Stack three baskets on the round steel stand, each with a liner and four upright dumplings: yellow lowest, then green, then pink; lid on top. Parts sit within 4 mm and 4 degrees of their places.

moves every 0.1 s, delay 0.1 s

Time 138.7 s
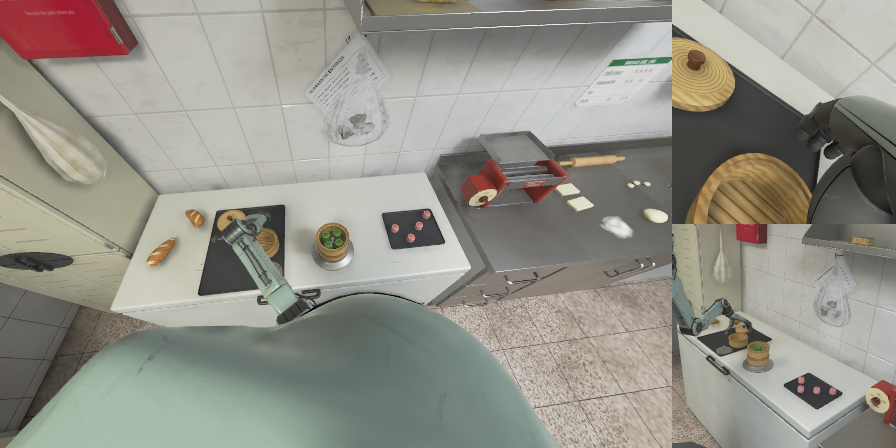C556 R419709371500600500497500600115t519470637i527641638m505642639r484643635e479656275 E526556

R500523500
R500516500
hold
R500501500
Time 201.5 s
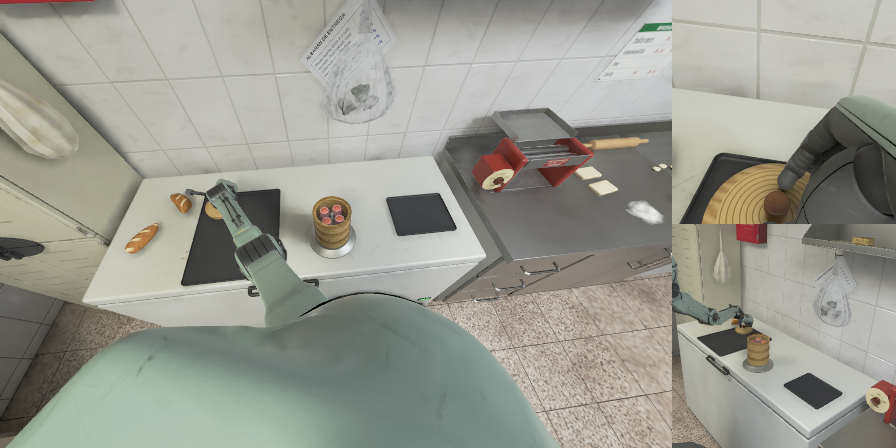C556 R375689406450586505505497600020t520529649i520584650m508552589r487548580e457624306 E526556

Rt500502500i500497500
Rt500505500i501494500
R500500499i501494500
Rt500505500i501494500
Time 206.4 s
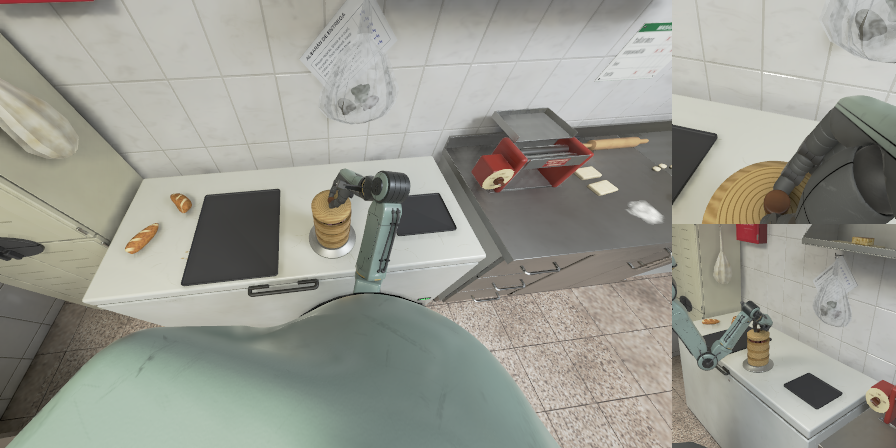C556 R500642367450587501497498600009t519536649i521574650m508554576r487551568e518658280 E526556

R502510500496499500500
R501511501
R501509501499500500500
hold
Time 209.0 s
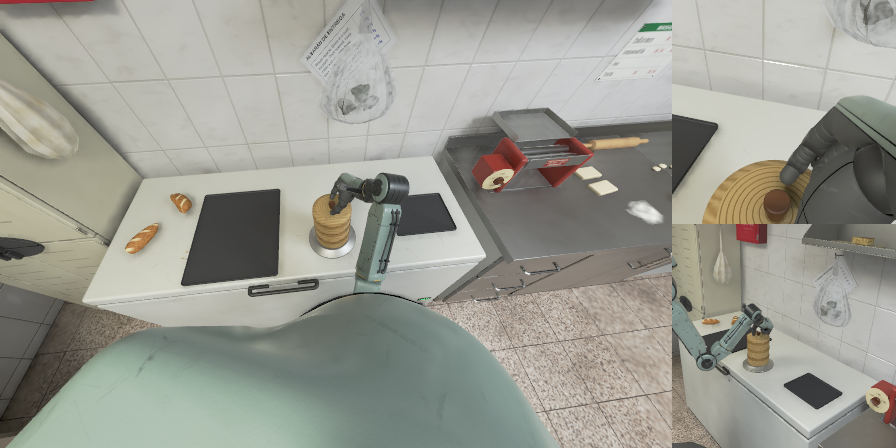C556 R500646367450587497497502600030t519522649i519590650m508553589r487548579e518658279 E526556

R500492500e500491500
R500484500e500482499
R500477500e500478501
R500474500e501478504
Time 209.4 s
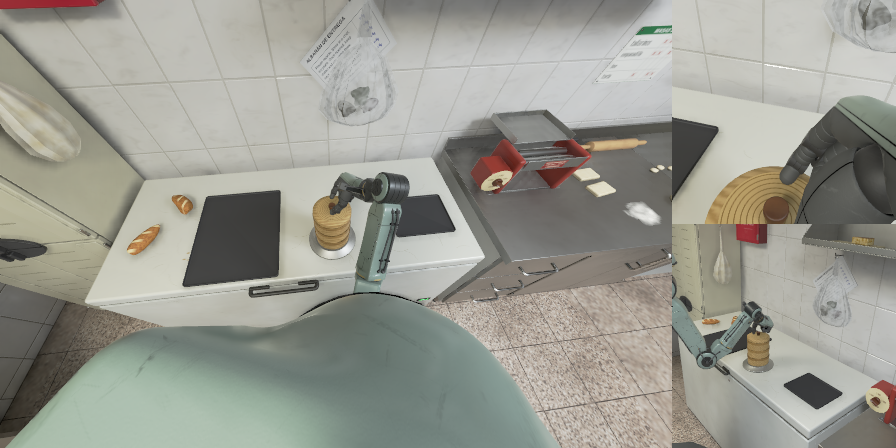C556 R500646367450587497497502600030t519522649i519590650m508553589r487548579e518658279 E526556

R500476500e501479503
R500480500e500480500
R500481500e500480499
R500482499e499480498
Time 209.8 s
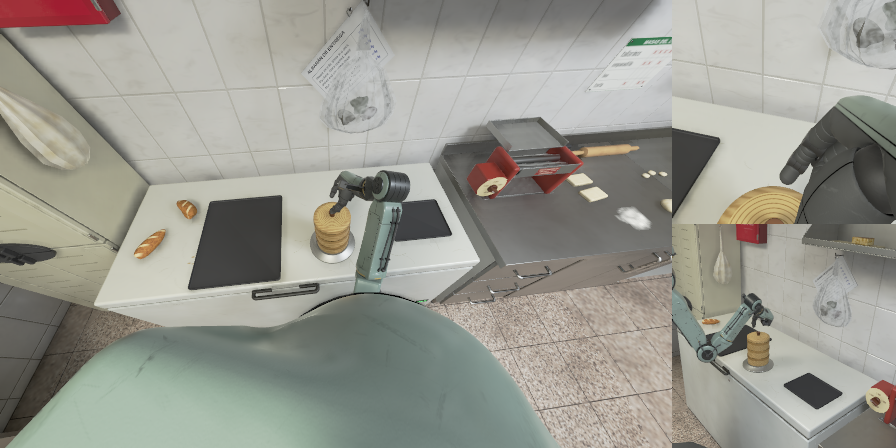C556 R500645367450587497497502600030t519522649i519590650m508553589r487548579e518656280 E526556

R500487499e499482496
R500495500
hold
hold
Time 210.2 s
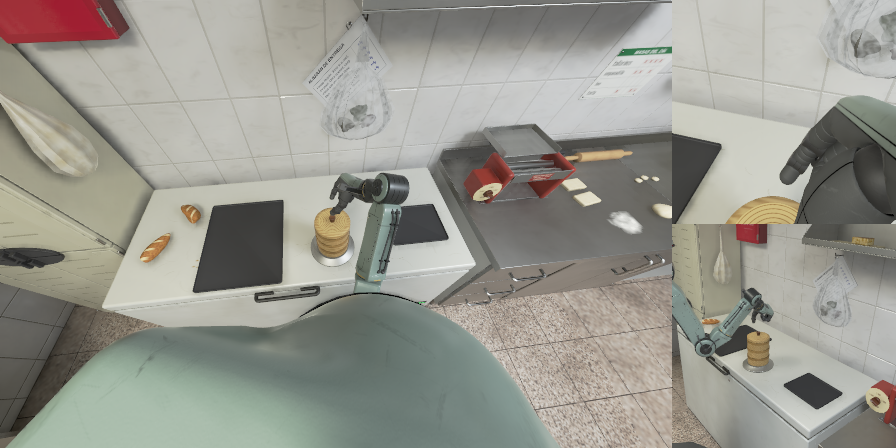C556 R500647367450587497497502600030t519522649i519590650m508553589r487548579e518658279 E526556

hold
hold
hold
hold
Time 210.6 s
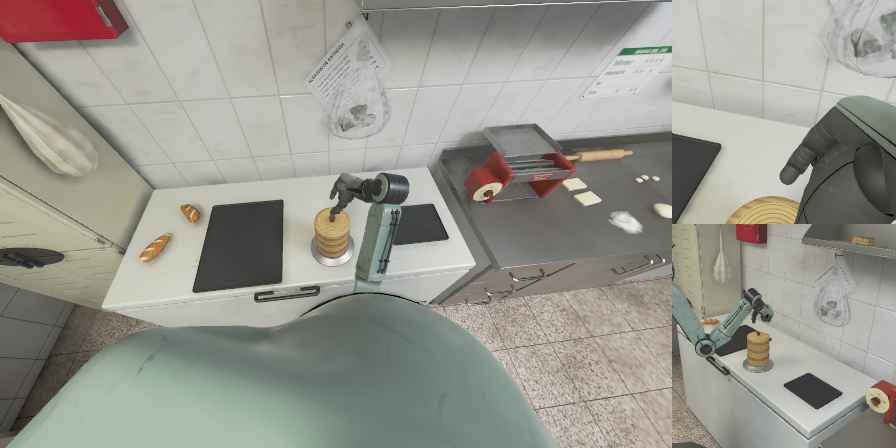C556 R500646367450587497497502600030t519522649i519590650m508553589r487548579e518658279 E526556

hold
hold
hold
hold
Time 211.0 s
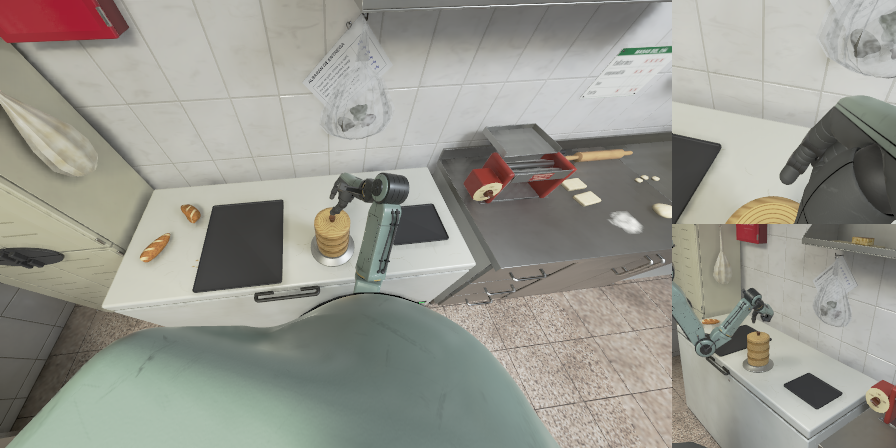C556 R500646367450587497497502600030t519522649i519590650m508553589r487548579e518658279 E526556

hold
hold
hold
hold
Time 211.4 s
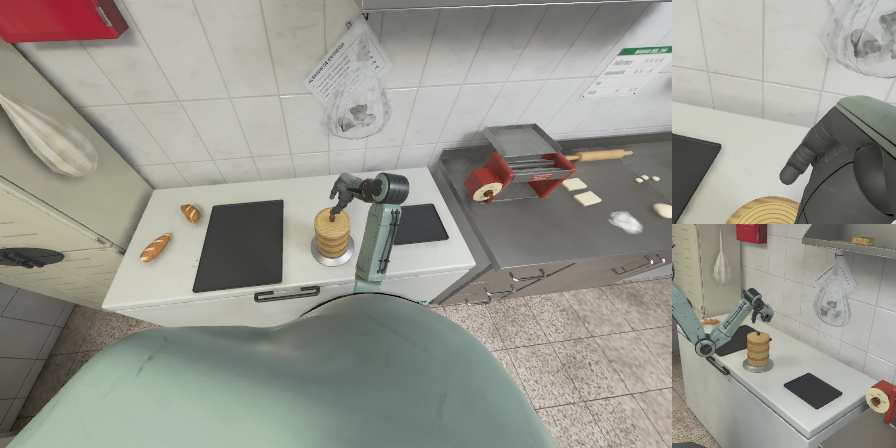C556 R500646367450587497497502600030t519522649i519590650m508553589r487548579e518658279 E526556

done
